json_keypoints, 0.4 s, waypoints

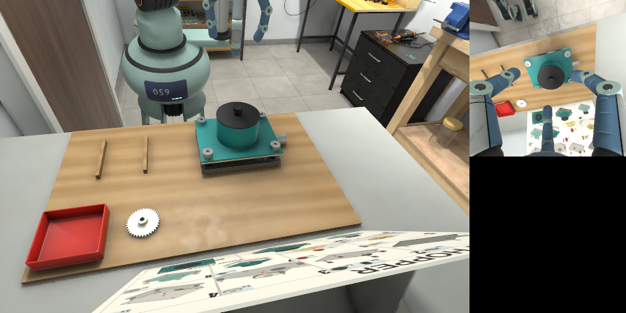R 380 189 263, 1 1 -100, 65 76 1, 86, tips 0 -57 146, 42 24 147, -42 24 147. Base. Camera 915 94 470, -69 14 -71, 15 99 5
{"arm": {"points": [379.5, 188.0, 383.3, 345.8, 148.1, 262.9, 414.9, 229.1, 263.7], "thumb": [0.0, -56.9, 146.5], "index": [41.9, 24.4, 146.6], "middle": [-41.9, 24.1, 146.6]}, "base": [0.0, 0.0, 0.000]}

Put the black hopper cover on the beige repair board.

{"arm": {"points": [417.7, 192.6, 362.7, 387.2, 175.4, 242.3, 450.6, 210.4, 243.0], "thumb": [0.0, -40.0, 146.5], "index": [25.9, 14.8, 146.6], "middle": [-24.8, 14.6, 146.7]}}
